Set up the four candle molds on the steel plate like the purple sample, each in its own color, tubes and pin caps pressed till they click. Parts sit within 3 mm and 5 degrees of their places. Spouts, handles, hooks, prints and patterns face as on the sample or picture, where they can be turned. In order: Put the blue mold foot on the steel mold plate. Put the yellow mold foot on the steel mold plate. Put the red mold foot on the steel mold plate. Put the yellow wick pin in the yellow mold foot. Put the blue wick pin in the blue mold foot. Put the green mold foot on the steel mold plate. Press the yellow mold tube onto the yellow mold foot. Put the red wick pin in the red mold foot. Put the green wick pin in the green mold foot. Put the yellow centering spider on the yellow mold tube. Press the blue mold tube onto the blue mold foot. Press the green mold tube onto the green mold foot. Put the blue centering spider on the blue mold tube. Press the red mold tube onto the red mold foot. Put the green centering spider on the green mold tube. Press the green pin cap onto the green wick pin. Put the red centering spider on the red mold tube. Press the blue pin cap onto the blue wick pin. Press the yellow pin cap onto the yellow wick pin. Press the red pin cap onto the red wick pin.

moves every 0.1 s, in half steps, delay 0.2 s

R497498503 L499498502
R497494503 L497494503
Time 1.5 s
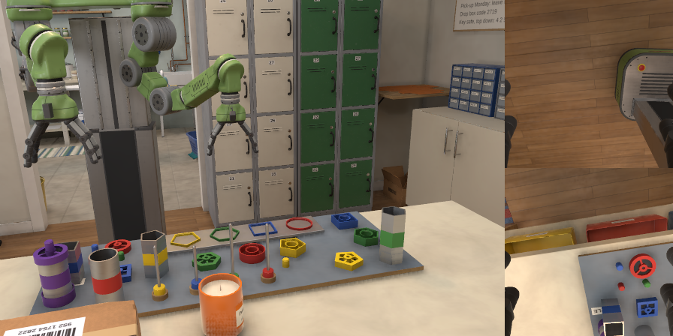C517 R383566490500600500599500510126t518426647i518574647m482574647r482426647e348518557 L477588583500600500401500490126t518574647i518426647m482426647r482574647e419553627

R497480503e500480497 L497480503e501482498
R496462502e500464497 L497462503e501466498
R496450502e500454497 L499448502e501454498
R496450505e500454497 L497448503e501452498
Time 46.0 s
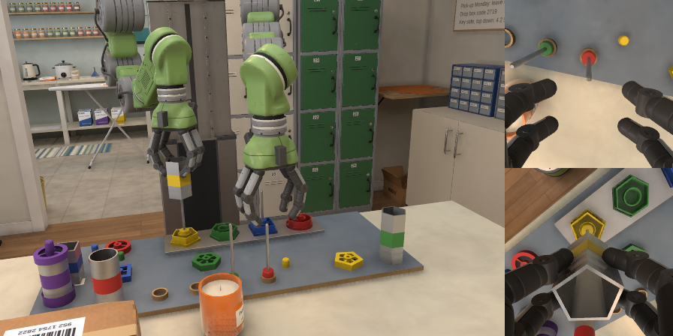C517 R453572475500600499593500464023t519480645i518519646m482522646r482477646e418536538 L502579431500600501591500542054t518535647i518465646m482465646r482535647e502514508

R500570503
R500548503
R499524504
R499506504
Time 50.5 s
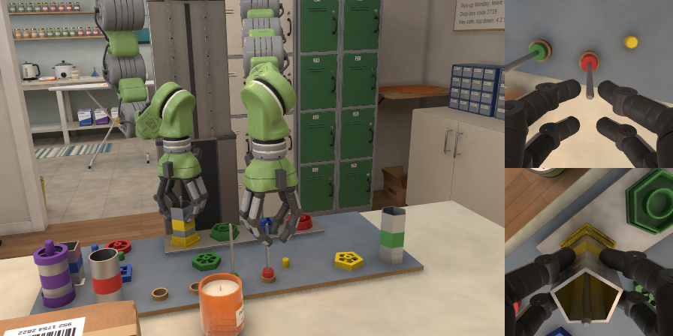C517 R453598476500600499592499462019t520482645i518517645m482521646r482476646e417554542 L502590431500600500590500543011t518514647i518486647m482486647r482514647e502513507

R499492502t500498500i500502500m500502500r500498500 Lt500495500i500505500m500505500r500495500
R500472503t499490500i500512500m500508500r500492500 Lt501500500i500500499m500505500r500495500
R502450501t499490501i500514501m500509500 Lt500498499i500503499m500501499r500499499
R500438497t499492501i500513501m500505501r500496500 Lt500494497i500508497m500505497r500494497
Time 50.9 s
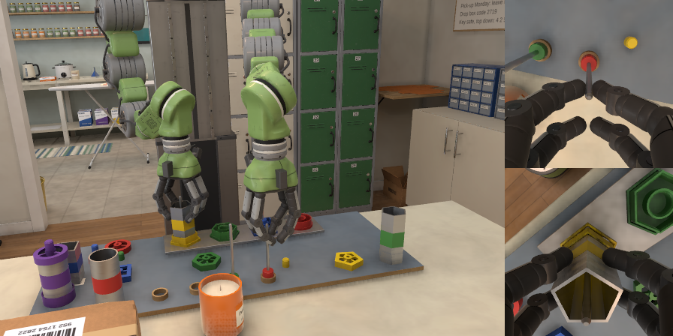C517 R453597476500600500592500462024t520479645i518520645m482524646r482473646e417553542 L502590431500600500590500543003t518509647i518490647m482491647r482508647e502513507

R501436490i500505501r500501500e510454479 Lt500490495i500514494m500511494r500489494e500498497
R504446467i500500501r500501500e514444465 Lt500488495i500517493m500514494r500486494e500500497
R507458443i500498500e523446446 L499496504t500489495m500513494r500487494e501500498
R516470416 L499484504
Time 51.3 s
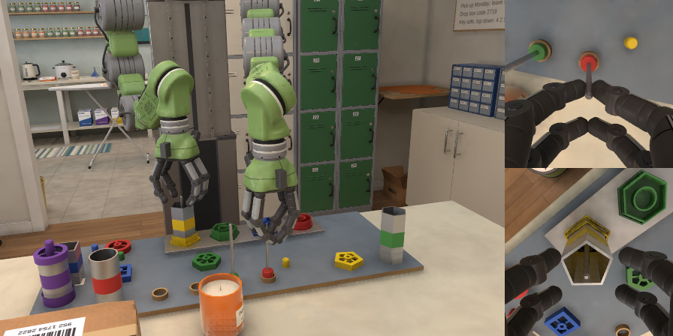C517 R453587475500600499592499462048t519470646i518533646m482532646r482467646e418547539 L502590431500600500590500543002t518508647i518491647m482493646r482506646e502514507

R526478399m500501500 L502470504500502500500
R540484395 L509468511
R554488396 L519472524
R566490404 L536476547500500500500
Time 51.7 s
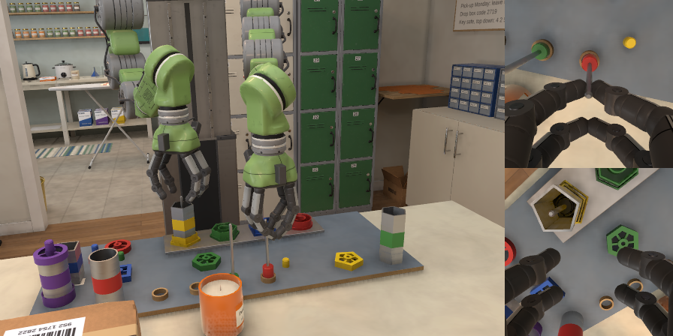C517 R457578458500600500592500462047t519469646i518532646m482531647r482468646e424537524 L502586431500600500591500542000t518508646i518491647m482494645r482505646e502515508

R574492413 L552478568
R575494430 L559482587
R571496445e528466464 L562486600e525520579
R553500466 L556490610
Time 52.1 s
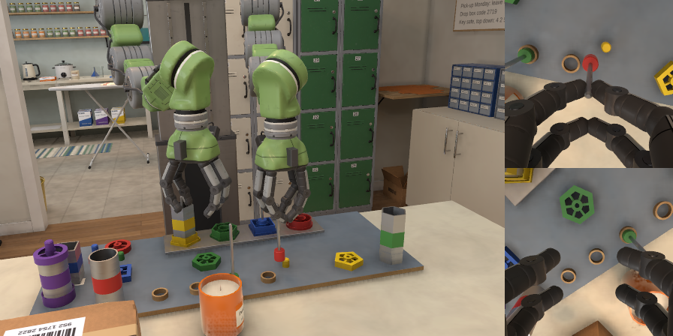C517 R470577436499600501592501462047t519469646i518532646m482532647r482468646e435526504 L509581439500600499591500542000t518508646i518491647m482494645r482505646e505527517

R532500480 L545490620
R515498495 L531494621
L519498616
L510502608
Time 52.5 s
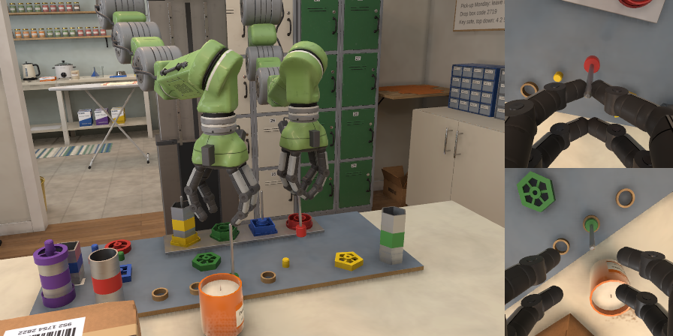C517 R481577427499600501592501462047t519469646i518532646m482532647r482468646e443516494 L521579461500600498591501542000t518508646i518491647m482494645r482505646e509534537

L502504593
L498510564
L496514539
L499510517
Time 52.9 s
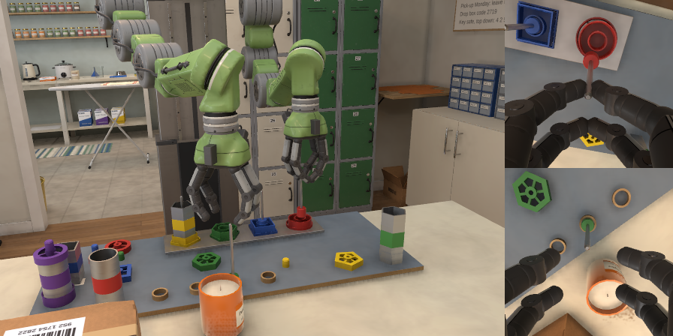C517 R482577427500600500592500462047t519469646i518532646m482532647r482468646e444515494 L524579484500600498591500542000t518508646i518491647m482494645r482505646e508539557

hold
hold
L497498503
hold
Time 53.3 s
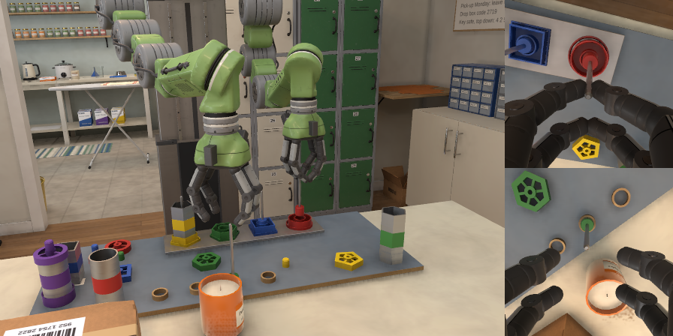C517 R482577426500600500592500462047t519469646i518532646m482532647r482468646e444515494 L524581488500600500591500542000t518508646i518491647m482494645r482505646e507540561

hold
R496498505
R495498506 L496498502i501516492
hold
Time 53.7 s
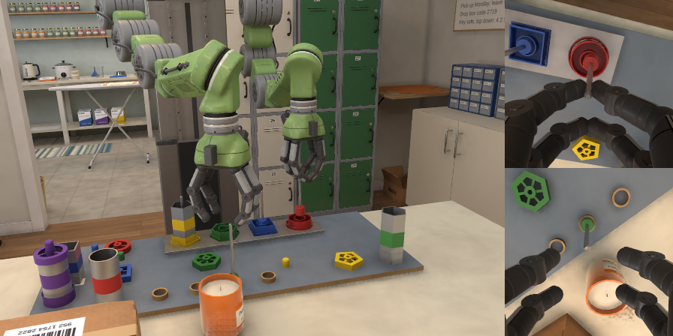C517 R482577427500600500592500462047t519469646i518532646m482532647r482468646e444515494 L524581489500600500591500542000t518508646i518491647m482494645r482505646e507540561

hold
hold
R496512502t500505500i500495500m500494500r500505500e502506494 L499502502
R497528500t500511500i500489500m500488500r500511500 L500506500
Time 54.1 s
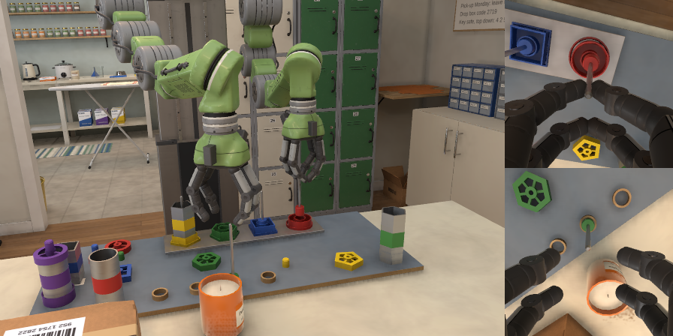C517 R482577427500600500592500462047t519469646i518532646m482532647r482468646e443516495 L523581489500600500591500542000t518508646i518491647m482494645r482505646e507540561

R497536500t500512500i500488500m500488500r500511500 L500510500
R497532500500500500500t500501500i500496500m500498499r500504500 L497510500
R496528505t500504499i500494499m500493498r500506499 L499514502
R497518503t500502500i500498500m500497500r500502500 L499514502
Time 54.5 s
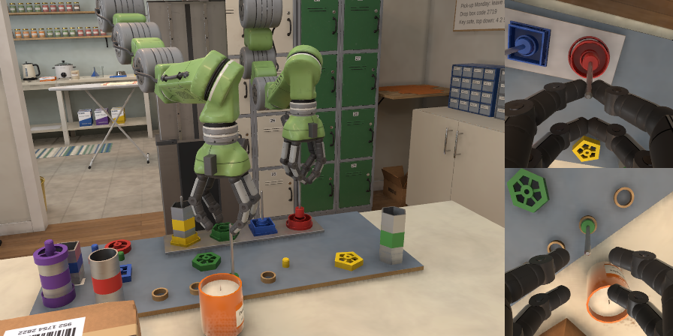C517 R482581427500600500592500462032t519477646i518525646m482524647r482475646e444517494 L523582488500600500591500542000t518508646i518491647m482494645r482505646e507541561

R496510505t500504500i500497500r500504500 L497512503
Ri500496499m500497499r500504499 L497508503
Ri500499500m500499500r500501500 L497504503
Rt500502499i500497499m500497499r500502499
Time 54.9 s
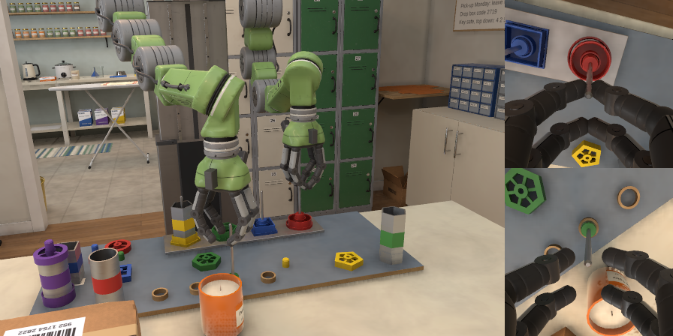C517 R482587426500600500592500462022t519481646i518519646m482519646r482480646e444517494 L523585488500600500591500542000t518508646i518491647m482494645r482505646e507543561

Rt500506498i500492498m500492498r500507498 Lt500490496i501516492
Rt499500500i500499500m500499500r500500501 Li501516492
Rt500503499i500496499m500496499r500504499 Li501516492
Rt500497502i500505502m500505502r500497502 Li501515492
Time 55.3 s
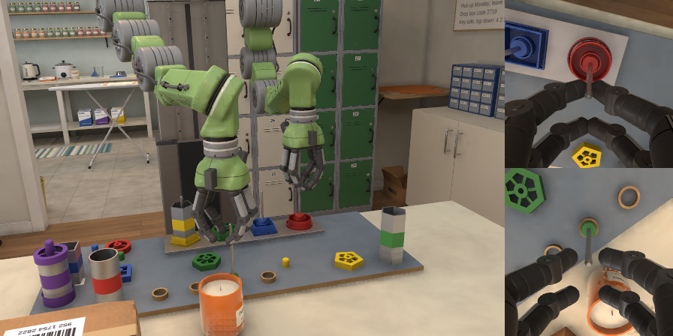C517 R481587426500600500592500462014t519485645i518515645m482515645r482484645e444517494 L523586488500600500591500542000t518508647i518492647m482494645r482505646e507544561

Rt500502501i500499501m500499501r500502501 Lt500495498i501508497m500506497r500494497
R497498503500498500500t500502501i500498501m500498501r500502501 L499498502t500500499i500500501m500501500r500499500
Rt500504500r500504500 Lt500501500i500499500m500499500r500501500
Rt500504500i500496500m500496500r500505500 L499496502t500501500i500499500m500499500r500501500
Rt500504500i500496500m500496500 Lt500502500i500498499m500498499r500502499
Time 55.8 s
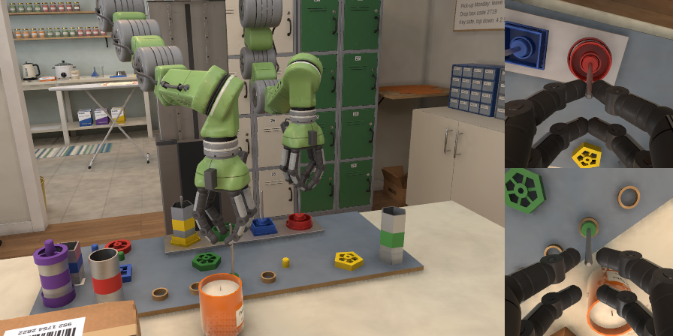C517 R481587426500600500593500462011t519487646i518513646m482513646r482486646e444517494 L523586488500600500591500542002t518509647i518491647m482493646r482506646e507544561

Rt500504500i500496500m500496500r500505500 L499496502t500503500i500498500m500497500r500503500
Rt500500501i500499500m500496500r500505500 L501500498500496500500t500508499i500492499m500491500r500509500
Rt500499500i500501500m500496500r500505500 L505510488500492500500t500512500i500487500m500486501r500515501
Rt500503499i500497499m500499499r500502499 L513524472500482500500t500515500i500484500m500482501r500518501
